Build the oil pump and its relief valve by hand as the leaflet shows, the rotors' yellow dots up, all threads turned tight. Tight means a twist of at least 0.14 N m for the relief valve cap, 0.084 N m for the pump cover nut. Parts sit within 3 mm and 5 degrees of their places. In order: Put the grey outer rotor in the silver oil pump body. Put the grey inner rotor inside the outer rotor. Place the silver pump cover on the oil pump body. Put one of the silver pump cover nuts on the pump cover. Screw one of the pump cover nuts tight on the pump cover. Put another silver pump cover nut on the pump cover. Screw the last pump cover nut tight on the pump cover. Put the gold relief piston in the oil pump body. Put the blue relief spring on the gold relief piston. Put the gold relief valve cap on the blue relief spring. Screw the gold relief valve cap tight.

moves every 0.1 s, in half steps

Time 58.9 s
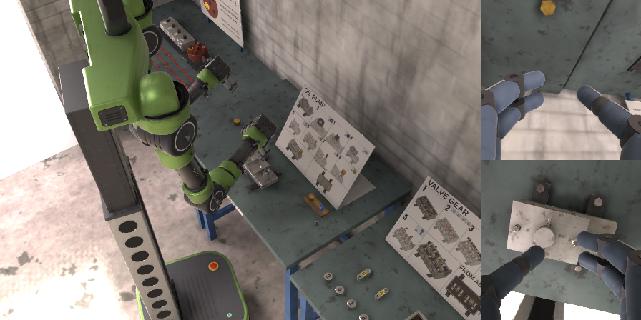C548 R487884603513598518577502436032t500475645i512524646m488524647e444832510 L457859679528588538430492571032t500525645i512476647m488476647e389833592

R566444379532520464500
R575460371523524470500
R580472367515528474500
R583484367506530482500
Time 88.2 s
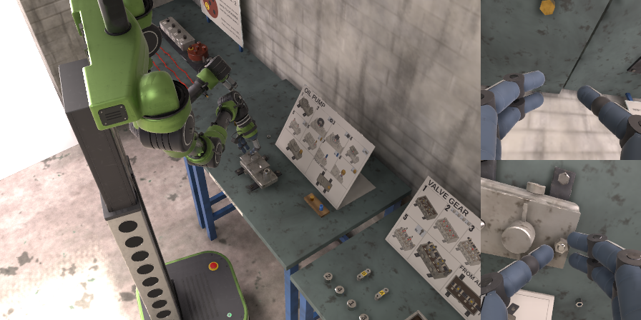C548 R477896618499600500415499552013t500484645i512515647m488515647e444819545 L457859679528588538430492571032t500525645i512476647m488476647e389833592

R500516497500350497500
R500510500500350497500
R499504502501350498500
R499500502502356497500
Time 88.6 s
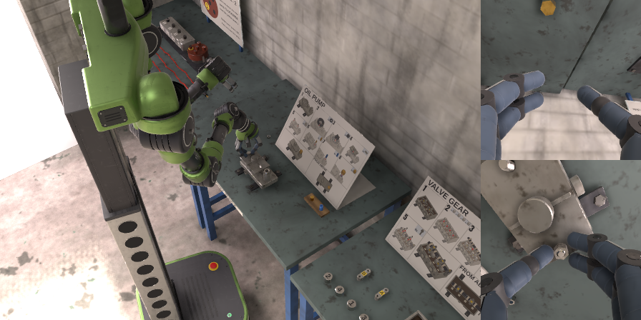C548 R477898618499600499403498474014t500484645i512515647m488515647e441826532 L457859679528588538430492571032t500525645i512476647m488476647e389833592

R500498500504392498500
R503496500504436498500
hold
hold
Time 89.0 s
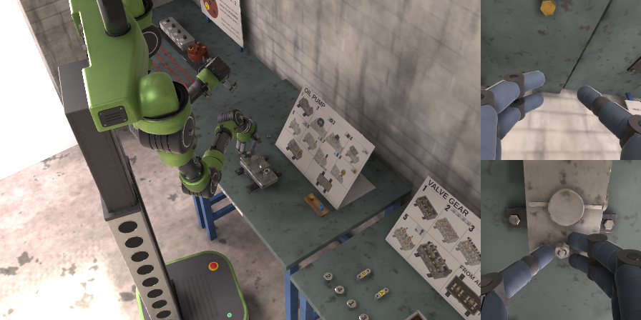C548 R477898619500600500425500433014t500484645i512515647m488515647e441829525 L457859679528588538430492571032t500525645i512476647m488476647e389833592

hold
hold
Rt500502501i500496500m500496500
R500500497500502500500t500504501i500495500m500494500
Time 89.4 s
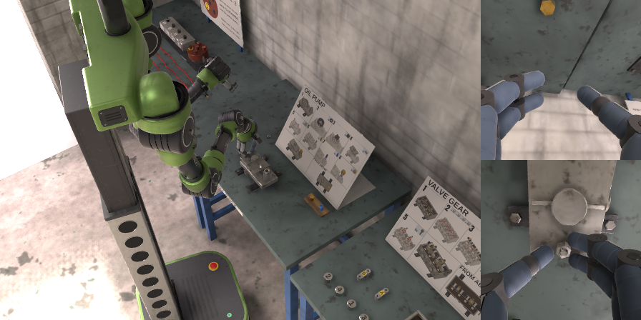C548 R477898619500600500426500432013t500484645i512514647m488514647e441829525 L457859679528588538430492571032t500525645i512476647m488476647e389833592

Rt500505500i500495500
R500500497500510500500t500506500i500494500m500494500
R498500496500546500500t500501500i500495500m500499500
R498500496500590500500t500502499i500499499m500497499
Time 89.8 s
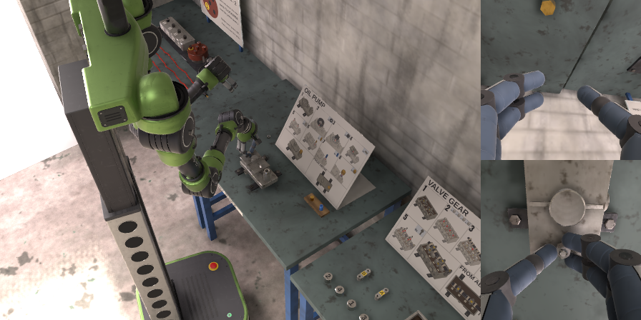C548 R477898619499600500422499437005t500488646i512509647m488510648e441828525 L457859679528588538430492571032t500525645i512476647m488476647e389833592

R499500494500624500500t500506497i500498498m500495497
R501500496500640497500t500509496i500497498m500493497
R501500496500646497500t500510496i500495498m500493497
R499498494500650497500i500494498
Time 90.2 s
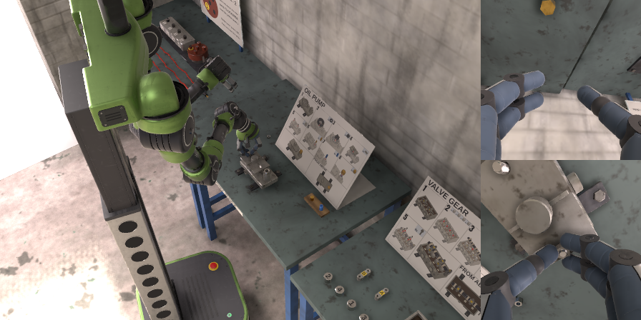C548 R477898618499600500400499501002t500489645i512508646m488508646e442824536 L458859679528588538430492571032t500525645i512476647m488476647e389833592

R498498493500650497500
R498498493498650499500
R496498495498650499500m500495498
R496498495500650500500
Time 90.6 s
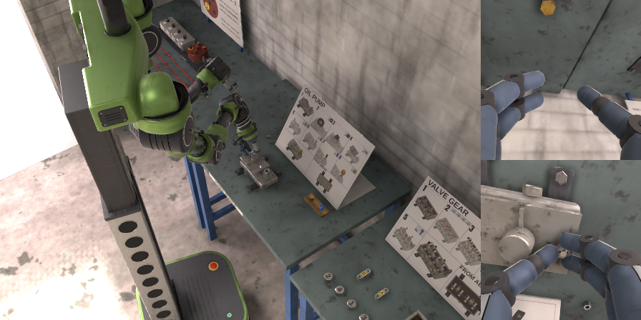C548 R477898618500600501432499573001t500489645i512508646m488507646e446815550 L457859679528588538430492571032t500525645i512476647m488476647e389833592

R495498494502650501500
R495500494503650502500
R494500495505650504500
R495498496505650504500
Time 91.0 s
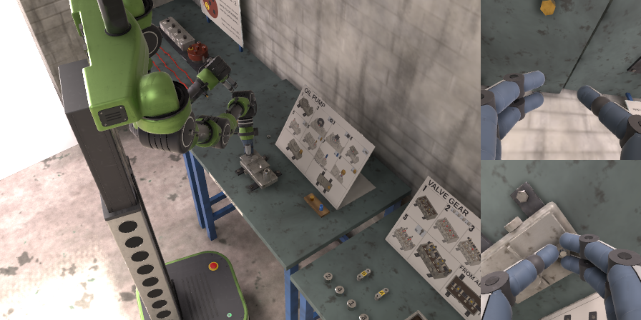C548 R477898618501600502495498600001t500489645i512508646m488506646e453807559 L458859679528588538430492571032t500525645i512476647m488476647e389833592

R494498498502650504500
R496498499498650506500
R497498500498650506500
R497498500498650506500
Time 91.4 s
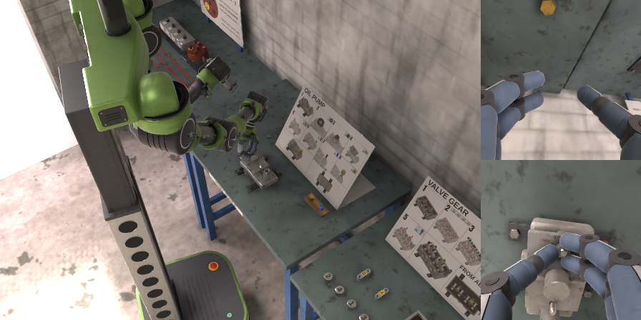C548 R476898618502600502576498565001t500490645i512508646m488507646e458808555 L457859679528588538430492571032t500525645i512476647m488476647e389833592

R497498500499650504500
R497498500500650503500
R499498502500650503500
R499498502502650501500i500493497m500496499
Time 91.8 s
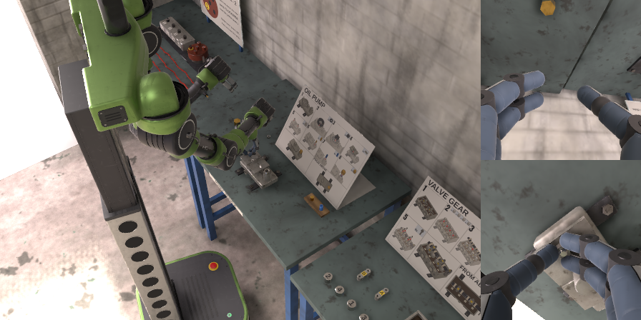C548 R476898618501600500600499490001t500489645i512508646m488507646e456818542 L457859679528588538430492571032t500525645i512476647m488476647e389833592

R500498500502650501500
R500498500502650501500
R501500498504650501500
R501498498504648501500
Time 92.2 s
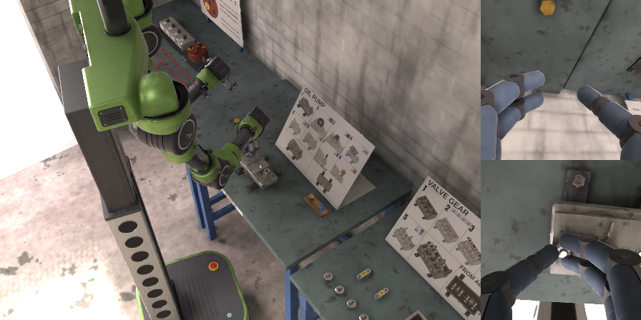C548 R476898619500600498562498422000t500489645i512507646m488507646e450826530 L457859679528588538430492571032t500525645i512476647m488476647e389833592

R501498498504644498500
R501498498504636498500
R501498498504606498500
Ri500497498
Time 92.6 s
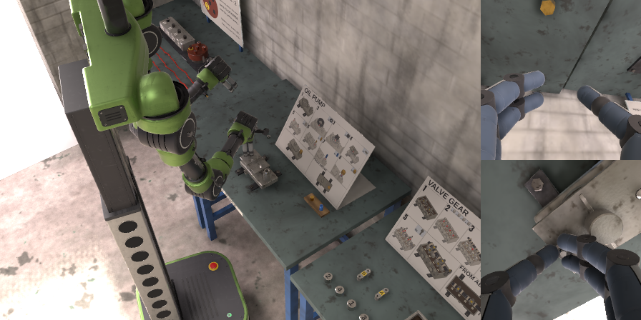C548 R477898619499600499494498400000t500489645i512505646m488507647e444829523 L457859679528588538430492571032t500525645i512476647m488476647e389833592

R498498499504530498500
hold
hold
hold
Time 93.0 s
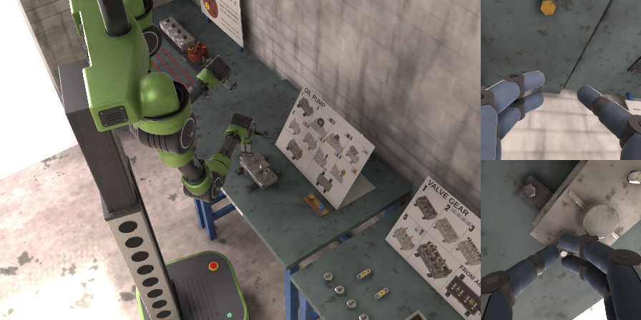C548 R477898619499600500481500402000t500490645i512507646m488507647e443829522 L458859679528588538430492571032t500525645i512476647m488476647e389833592

hold
R498490496t500506498
R498482496498490499500t500503499i500498499m500498499
R498480496498456499500t500499500i500501500m500501500
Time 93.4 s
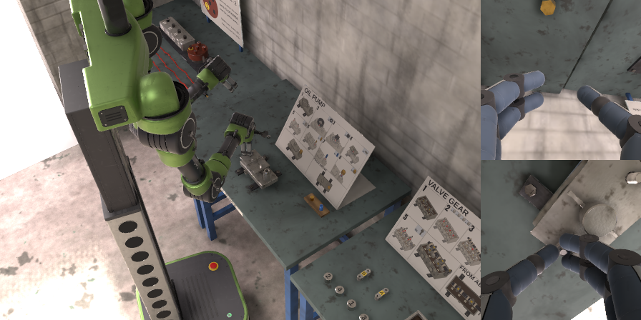C548 R477897619500600500483500401000t500490645i512507646m488507647e443830521 L458859679528588538430492571032t500525645i512476647m488476647e389833592

R497482498498418499500t500498500i500502500m500502500
R498490496500384500500t500496500i500504500m500504500
R498494499502364501500t500495500i500507500m500508500
R498496499503356502500i500506501
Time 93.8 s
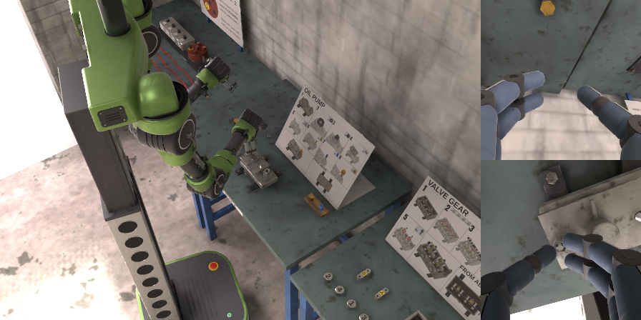C548 R476896618501600498541498409009t500486645i512512646m488512646e446828525 L457859679528588538430492571032t500525645i512476647m488476647e389833592

R497496500503352502500m500505500
R496496499503350502500
R496496499503350502500
R497504498502350501500t500499500
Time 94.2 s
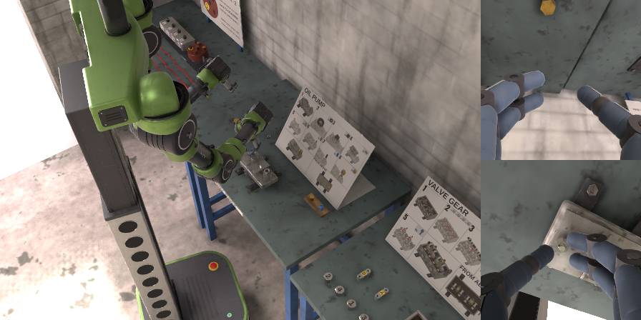C548 R476896618501600500594499466013t500484645i512514647m488515646e453823535 L458859679528588538430492571032t500525645i512476647m488476647e389833592

R496514495500350503500
R496516495499350502500
R496508495500350500500
R496500495501350498500
